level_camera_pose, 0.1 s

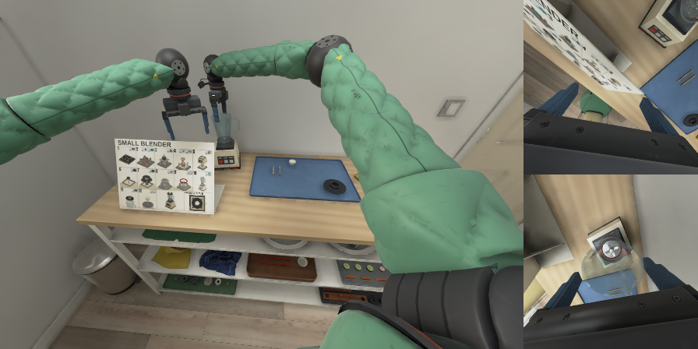R -203 306 869, 0 100 0, 14 0 99, 110. L -261 275 597, 0 100 0, 91 0 42, 110. Base. Camera 596, 0 62 79, 100 0 0
R449577467500600500514500599110 L435569399500600500591500542110 B500500500

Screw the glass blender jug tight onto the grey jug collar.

R449575467500600500514500599110
